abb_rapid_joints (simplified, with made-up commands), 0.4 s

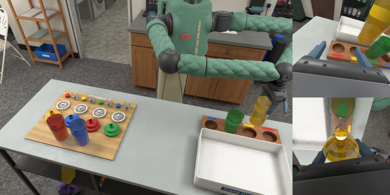R joints 96 9 -89 80 -85 92 -10, 813 179 252, 0 -1 -100, -99 15 0, 85. L joints 96 73 -116 124 -3 -27 -89, 766 319 152, 85 -39 -34, -42 -91 0, 92. Torso joints 740. Base. Camera 1441 -553 987, -73 14 -67, 18 98 1
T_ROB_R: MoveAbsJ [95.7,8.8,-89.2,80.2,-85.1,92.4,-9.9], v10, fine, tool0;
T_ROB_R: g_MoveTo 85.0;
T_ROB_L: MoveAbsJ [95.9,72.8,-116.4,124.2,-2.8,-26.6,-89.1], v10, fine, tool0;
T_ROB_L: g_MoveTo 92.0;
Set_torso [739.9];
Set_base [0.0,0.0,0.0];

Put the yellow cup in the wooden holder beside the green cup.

T_ROB_R: MoveAbsJ [92.2,8.9,-91.7,80.9,-88.1,88.8,-9.4], v200, fine, tool0;
T_ROB_R: g_MoveTo 78.4;
T_ROB_L: MoveAbsJ [95.7,72.9,-116.3,124.2,-3.0,-26.5,-88.9], v10, fine, tool0;
Set_base [0.0,0.1,0.0];
